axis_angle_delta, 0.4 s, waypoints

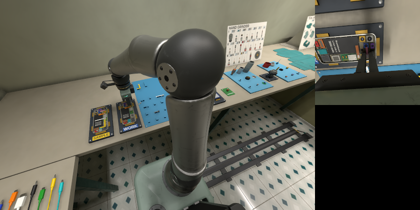R 444 146 28, 0 0 -100, 100 0 0, 7. Camera 6 124 485, 61 -22 -76, -33 -94 0

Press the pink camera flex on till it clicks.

position: 0.0 0.0 0.6; rotation: 0.50 0.84 -0.21 0.1; gripper: 0.5
